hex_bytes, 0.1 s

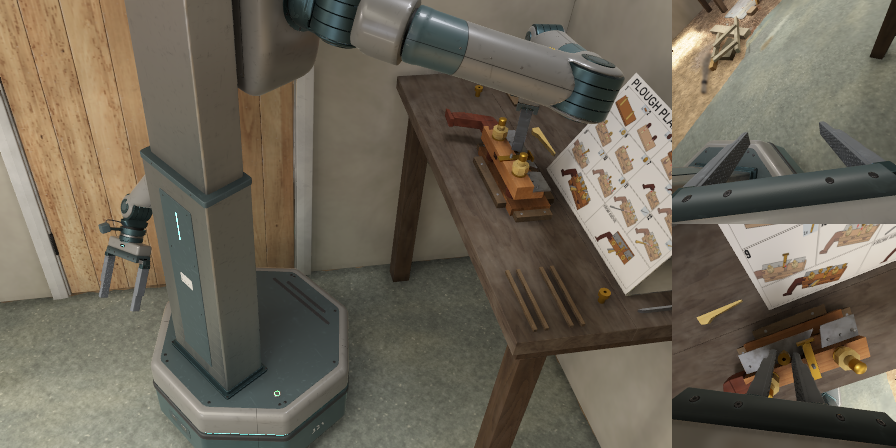R 467 947 1345, 0 100 0, -34 0 -94, 29. L -543 1453 1262, -18 77 -61, -79 26 56, 128. Base. Camera 1845, 2 67 74, 100 -3 0

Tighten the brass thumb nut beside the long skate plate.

8017FA7FE7FE7FE55AC55800800800800800800000800800800
